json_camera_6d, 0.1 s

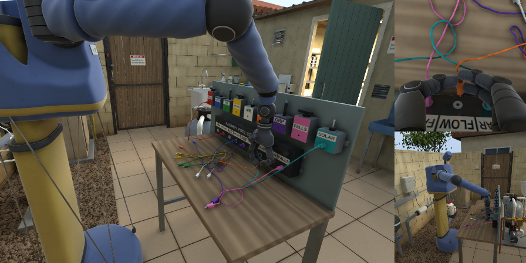R 298 154 945, 0 94 34, -43 -31 85, 2, tips 0 -15 159, 15 4 160, -15 15 162. Base. Camera 550, 2 -94 -33
{"arm": {"position": [0.298, 0.154, 0.945], "rotation": [-0.902, 0.148, -0.406, -0.432, -0.308, 0.848], "gripper": 0.002, "thumb": [0.000, -0.015, 0.159], "index": [0.015, 0.004, 0.160], "middle": [-0.015, 0.015, 0.162]}, "base": [0.000, 0.000, 0.000]}

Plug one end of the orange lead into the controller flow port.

{"arm": {"position": [0.301, 0.154, 0.947], "rotation": [-0.913, 0.131, -0.387, -0.408, -0.314, 0.857], "gripper": 0.000, "thumb": [0.000, 0.000, 0.150], "index": [0.015, -0.008, 0.153], "middle": [-0.015, -0.001, 0.153]}, "base": [0.000, 0.000, 0.000]}
